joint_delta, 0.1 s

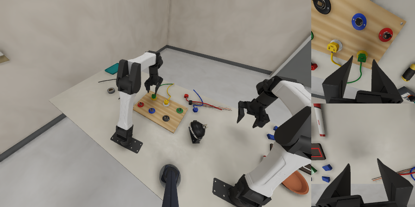R joints 1 26 74 82 91 0, 398 -297 117, -2 -2 -100, -2 100 -2, 75. L joints 0 27 73 79 89 3, 410 297 109, 0 -2 -100, -5 100 -2, 54. Camera -90 33 642, 59 28 -76, 42 -91 0

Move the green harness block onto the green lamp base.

L499546455486510519500
